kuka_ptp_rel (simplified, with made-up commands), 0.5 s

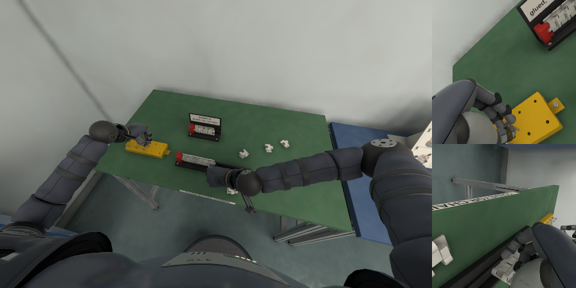R joints 70 26 -114 118 11 -49 -1, 414 29 57, 73 1 -68, -27 92 -27, 28, tips 15 17 125, 15 77 125, 6 44 74, -10 40 66, -21 39 59. L joints 3 47 -5 111 39 -67 12, 502 362 91, 2 4 -100, -99 12 -2, 0, tips 16 -41 125, 24 -57 125, 6 -52 125, -10 -41 60, -22 -40 55. Torso joints 769. Base. Head 7 54. Camera 123 8 651, 59 7 -80, 12 -99 0

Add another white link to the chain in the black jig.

R: PTP_REL {A1 7.44, A2 -17.32, A3 0.32, A4 -9.61, A5 37.54, A6 -19.98, A7 -18.75}
R: GRIP(28.5)
L: PTP_REL {A1 0.12, A2 0.06, A3 0.01, A4 0.23, A5 0.01, A6 -0.29, A7 0.14}
SET_torso({t1 -1.4})
